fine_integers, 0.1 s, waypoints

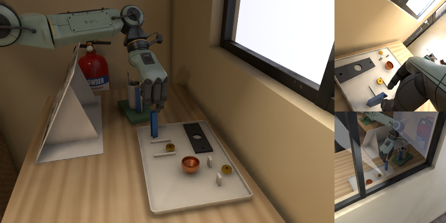R 718 55 926, -6 -2 -100, 30 -95 0, 15, tips 20 32 148, 21 81 150, 8 53 90, -13 48 80. Camera 590 -630 1289, 21 85 -49, 97 -24 0
71810,5491,92625,30934,4724,-1022,1505,1982,3244,14846,2054,8052,15023,804,5266,8971,-1334,4849,7969

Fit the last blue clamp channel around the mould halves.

71800,5396,91547,30911,4792,-1081,1515,2003,3162,14842,2042,8065,15021,800,5265,8979,-1334,4869,7972
